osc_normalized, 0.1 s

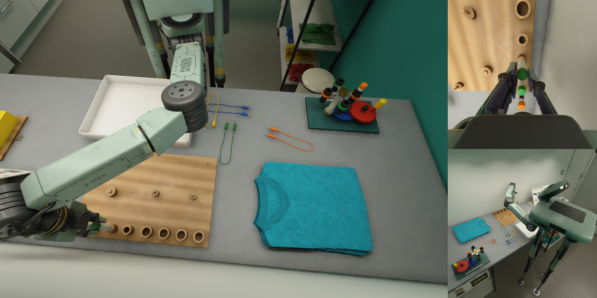R 750 -348 126, -1 0 -100, 96 -29 0, 19. Base. Camera 884 -15 720, -43 10 -90, 22 98 0

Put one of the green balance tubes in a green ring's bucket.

[0.000, -0.001, 0.046, 0.000, 0.000, 0.000, 0.74, 0.000, 0.000, 0.000]
